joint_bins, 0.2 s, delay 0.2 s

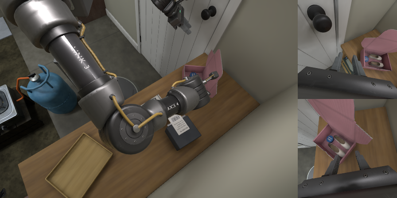R joints 47 47 -73 91 -39 -17 66, 559 -253 128, 39 40 -83, 72 -69 0, 48. L joints 46 23 -94 111 26 -84 64, 518 65 198, 73 -6 -68, -8 -100 0, 30. Torso joints 928. Base. Camera 329 -600 767, 0 42 -91, 100 4 2

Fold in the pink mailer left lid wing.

125 128 131 123 135 129 129 95 108 113 184 106 60 157 120 82 128 128 128 128
